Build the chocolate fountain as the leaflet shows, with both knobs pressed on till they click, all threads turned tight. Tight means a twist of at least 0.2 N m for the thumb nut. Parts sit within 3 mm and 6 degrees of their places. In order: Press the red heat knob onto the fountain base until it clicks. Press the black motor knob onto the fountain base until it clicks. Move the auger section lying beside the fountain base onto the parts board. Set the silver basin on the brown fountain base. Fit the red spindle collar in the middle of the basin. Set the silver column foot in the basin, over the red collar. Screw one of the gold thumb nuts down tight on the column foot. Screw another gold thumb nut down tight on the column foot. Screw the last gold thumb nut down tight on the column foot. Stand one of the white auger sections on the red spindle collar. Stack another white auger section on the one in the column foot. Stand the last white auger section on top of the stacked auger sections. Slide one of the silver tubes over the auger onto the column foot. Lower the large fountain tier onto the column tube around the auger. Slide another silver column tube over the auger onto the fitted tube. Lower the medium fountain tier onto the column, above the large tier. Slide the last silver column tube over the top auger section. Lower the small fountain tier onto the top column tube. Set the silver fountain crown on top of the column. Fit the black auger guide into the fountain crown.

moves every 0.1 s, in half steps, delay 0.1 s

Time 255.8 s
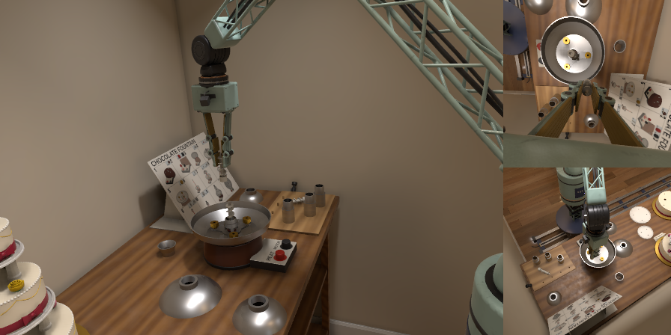C519 R468591543499600502411498546022e543453471

R519480404495508497500
R515502413495508497500
R513522434
R509534453496504499500
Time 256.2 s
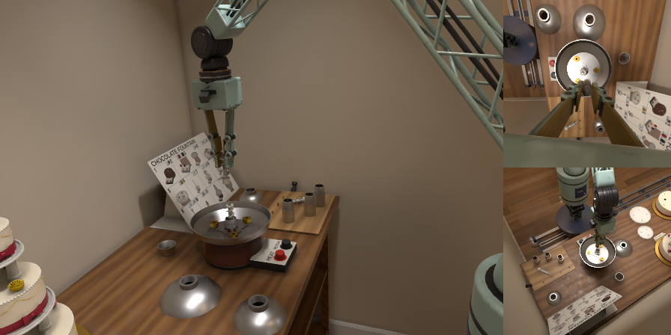C519 R471587523500600501414499551022e548442458

R505538476
R502534489
R500526498
R500520498
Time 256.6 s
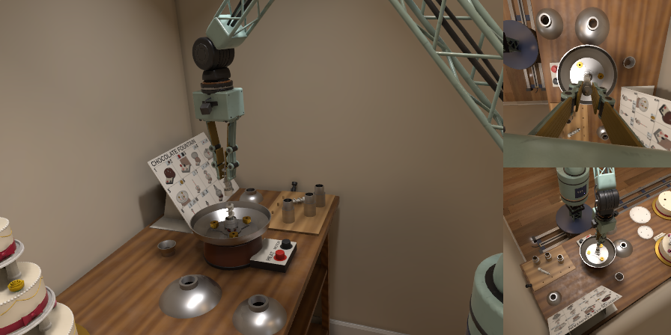C519 R472595519500600500415500552022e547442457

R500512500
R500506500
R500502500
hold
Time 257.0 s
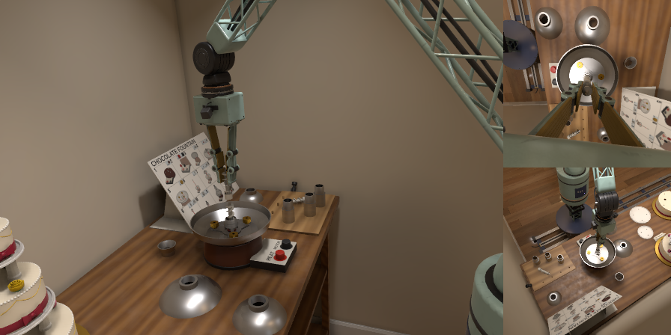C519 R472597519500600500415500552022e546443458

hold
R500500500
R500504500
R500508500
R500508500
